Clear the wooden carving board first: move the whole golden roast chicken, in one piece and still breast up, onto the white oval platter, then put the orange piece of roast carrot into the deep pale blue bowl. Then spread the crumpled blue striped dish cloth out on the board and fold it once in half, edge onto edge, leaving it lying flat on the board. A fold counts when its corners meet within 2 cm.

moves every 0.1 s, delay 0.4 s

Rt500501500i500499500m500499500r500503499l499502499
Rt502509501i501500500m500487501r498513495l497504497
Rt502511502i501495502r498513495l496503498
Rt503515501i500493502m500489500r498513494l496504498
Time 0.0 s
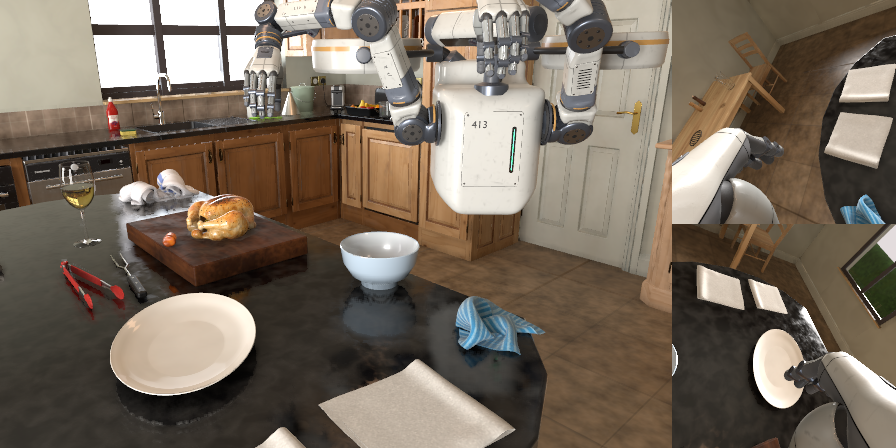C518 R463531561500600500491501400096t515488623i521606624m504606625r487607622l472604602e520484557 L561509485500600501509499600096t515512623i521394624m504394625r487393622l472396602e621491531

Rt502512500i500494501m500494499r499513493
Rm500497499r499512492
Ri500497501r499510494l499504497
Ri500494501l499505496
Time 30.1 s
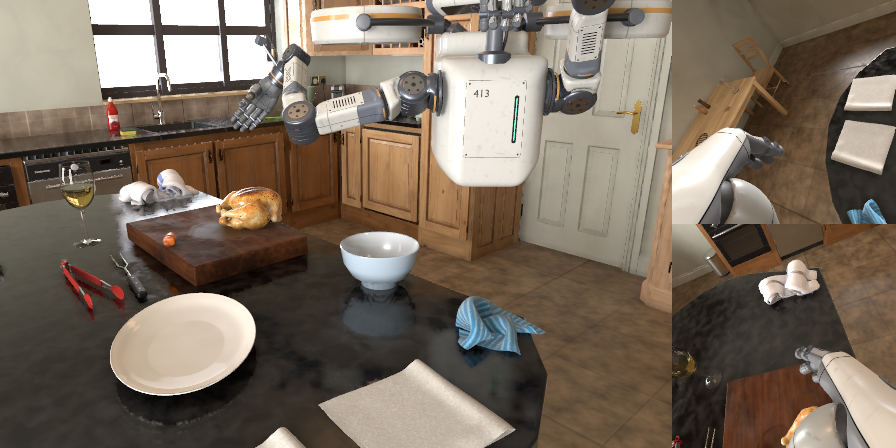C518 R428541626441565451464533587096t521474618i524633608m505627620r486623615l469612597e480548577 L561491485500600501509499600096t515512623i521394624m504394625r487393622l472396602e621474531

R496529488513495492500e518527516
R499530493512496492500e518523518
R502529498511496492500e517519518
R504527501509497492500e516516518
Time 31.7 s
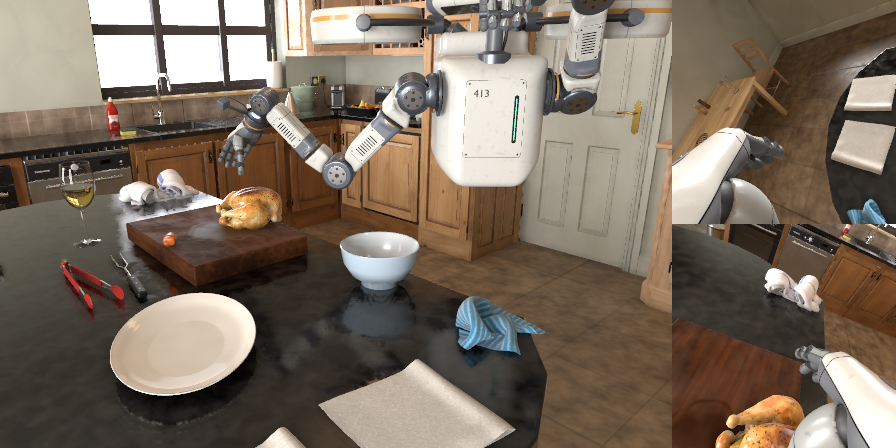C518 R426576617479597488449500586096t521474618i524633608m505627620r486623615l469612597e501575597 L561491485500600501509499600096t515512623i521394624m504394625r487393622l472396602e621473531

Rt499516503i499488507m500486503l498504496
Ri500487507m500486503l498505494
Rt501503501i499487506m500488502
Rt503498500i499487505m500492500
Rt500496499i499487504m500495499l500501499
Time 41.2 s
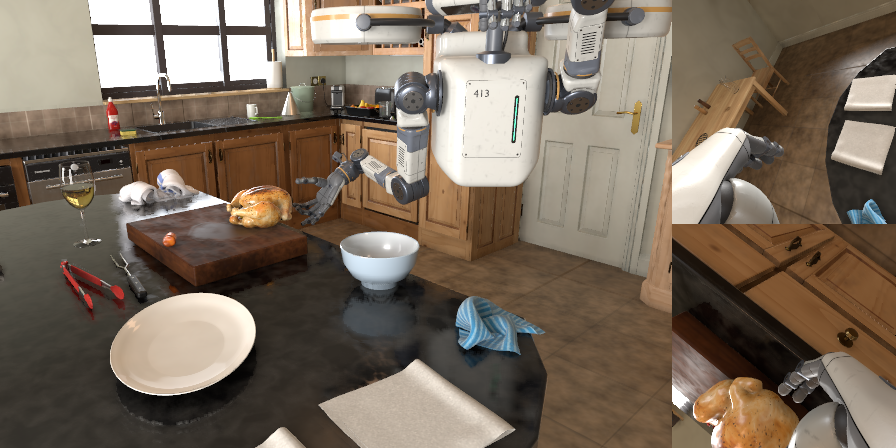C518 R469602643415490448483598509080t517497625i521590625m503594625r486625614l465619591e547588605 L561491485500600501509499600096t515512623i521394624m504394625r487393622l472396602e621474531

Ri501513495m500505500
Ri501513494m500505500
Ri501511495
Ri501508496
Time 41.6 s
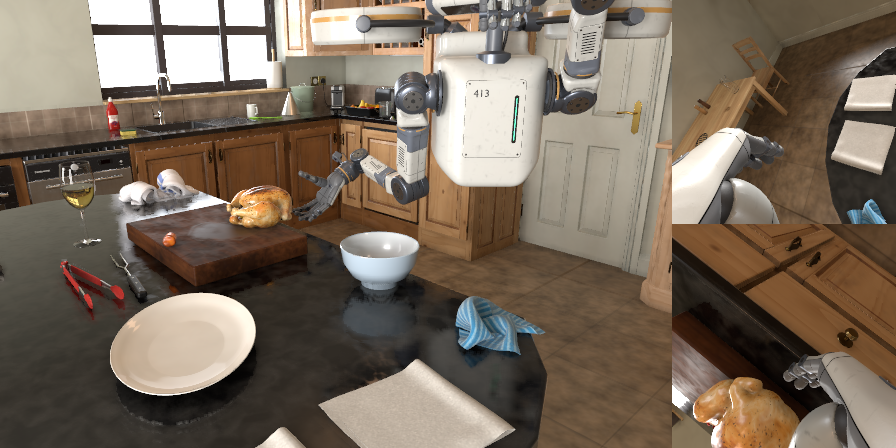C518 R469602643415490448483598509096t515482621i522609621m504607624r487614619l468612597e547588605 L561491485500600501509499600096t515512623i521394624m504394625r487393622l472396602e621474531

Ri501505497
Ri500505497
R499500499
R493500493500500501500i500502499
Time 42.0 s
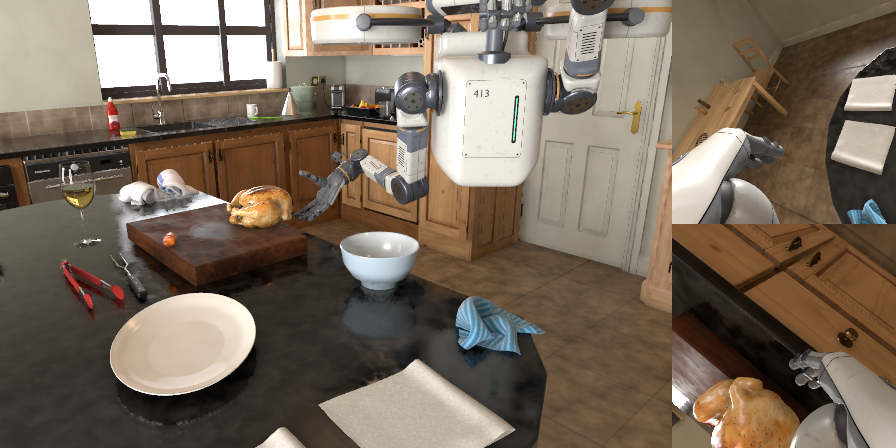C518 R469602643415490448483598509096t515481620i523622616m504611624r487614619l468612597e547588605 L561491485500600501509499600096t515512623i521394624m504394625r487393622l472396602e621474531

R485500487i500501499
R478501482499501501500
R474502480499501502500
R477501482499500502500i500500501e486504487
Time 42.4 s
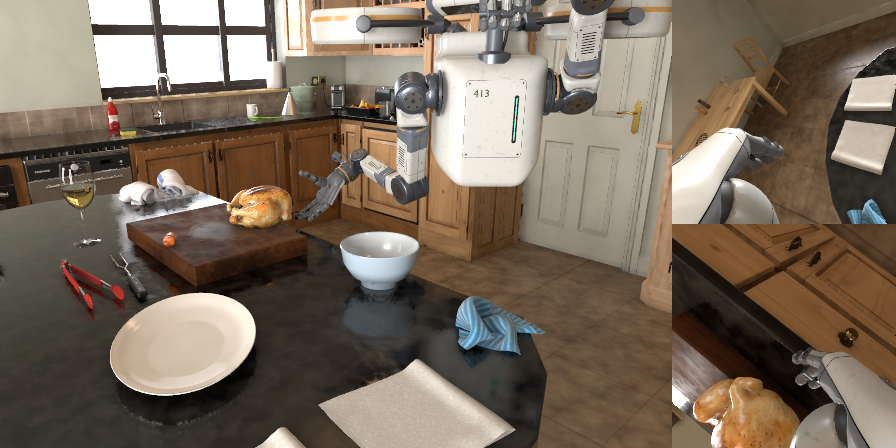C518 R468602641415489448482598509096t515481620i524627613m504611624r487614619l468612597e547589604 L561491485500600501509499600096t515512623i521394624m504394625r487393622l472396602e621474531

R481501486499500502500
R486501490498500502500i500501500
R490500493498500503500
R491500494498499503500
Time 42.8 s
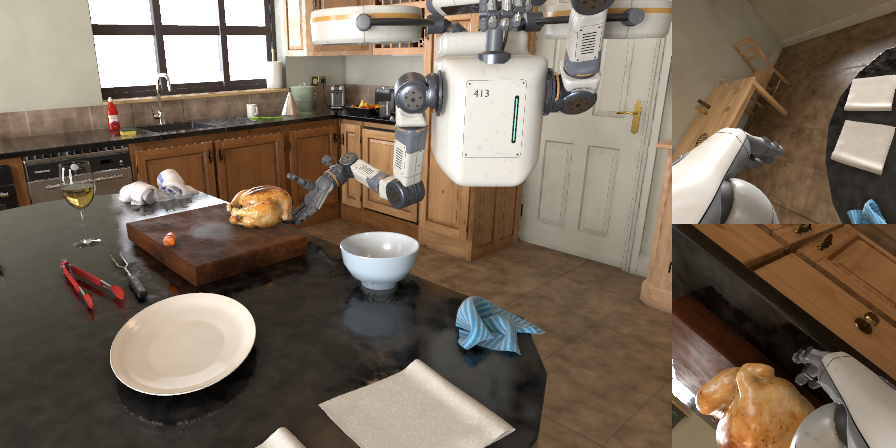C518 R458602633415487449479598508096t515481620i524628612m504611624r487614619l468612597e542591599 L561491485500600501509499600096t515512623i521394624m504394625r487393622l472396602e621474531

R491500495498499503500
R494500497
R498501499500500501500
hold
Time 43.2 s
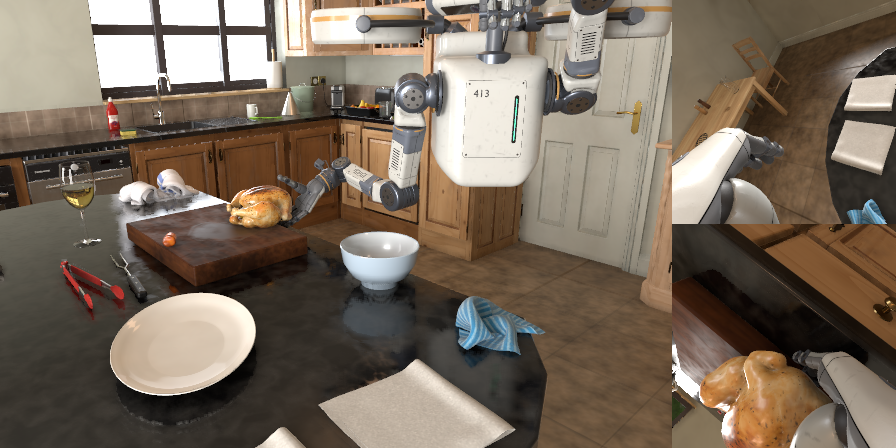C518 R452602630416482449476597506096t515481620i524628612m504611624r487614619l468612597e538591596 L561491485500600501509499600096t515512623i521394624m504394625r487393622l472396602e621474531

R501500501
Rm500491501r501492503
Rt500510504m500486502r500486504
Rt498514503m500486502r499486504
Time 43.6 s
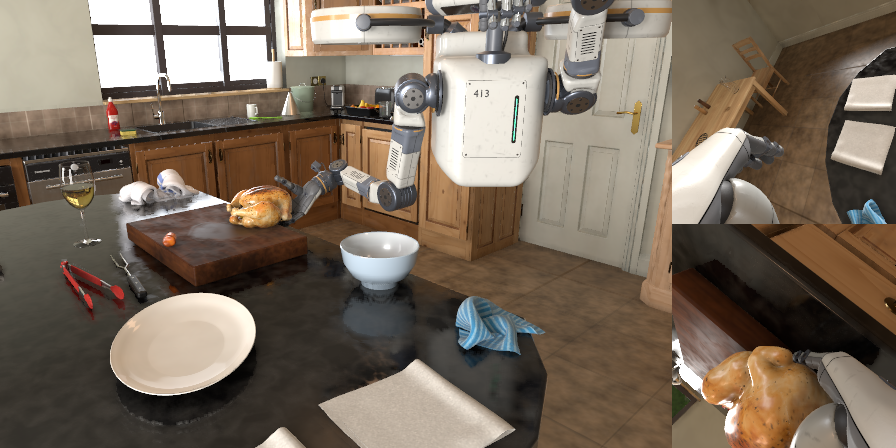C518 R451602629417479448473596505096t515481620i524628612m504611624r487614619l468612597e537591596 L561491485500600501509499600096t515512623i521394624m504394625r487393622l472396602e621474531

Rt497524505m500501500r496486503
Rt497529504r496486502
Rt499530502r502502498
Rt501533498m501493500r503499499
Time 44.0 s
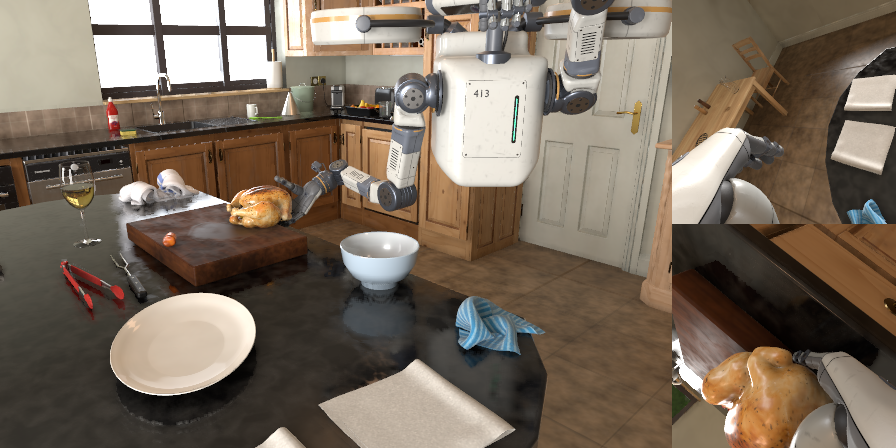C518 R451603629417480448474596505096t515489623i524628612m504604626r487602623l468612597e538591596 L561491485500600501509499600096t515512623i521394624m504394625r487393622l472396602e621474531

Rt500534496m500486501r503490501
Rt497530496r502486502
Rt493530496i501502498r502487502
Ri501504497
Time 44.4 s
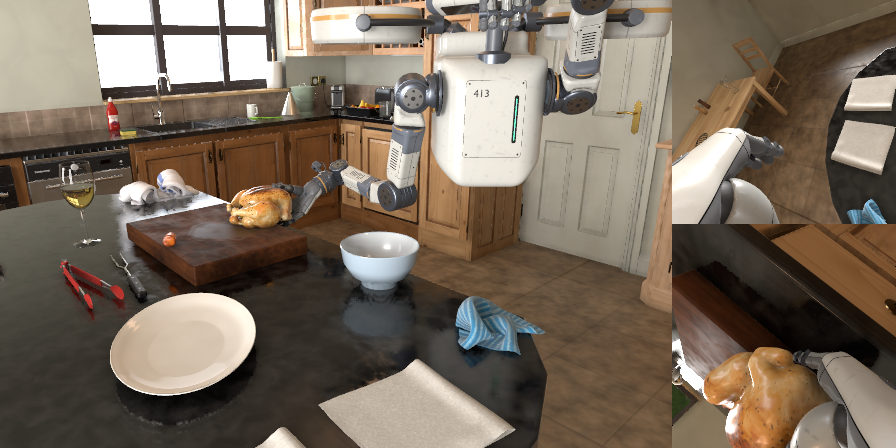C518 R451602629417479448473596505094t513509627i524628612m504608625r486603621l468612597e538591596 L561491485500600501509499600096t515512623i521394624m504394625r487393622l472396602e621474531

R499502499m501486502
Rt494532495i500505496r502488502
Ri500499501r501488502
Ri499496503m501486501
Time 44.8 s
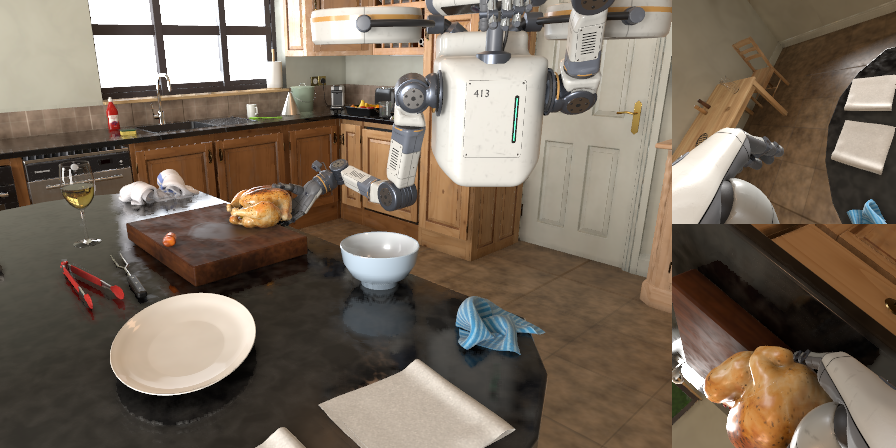C518 R451602629417479449473596504095t512509627i524630611m503607625r486603622l468612597e538591596 L561491485500600501509499600096t515512623i521394624m504394625r487393622l472396602e621474531

hold
hold
Ri500499501
Rt495531495
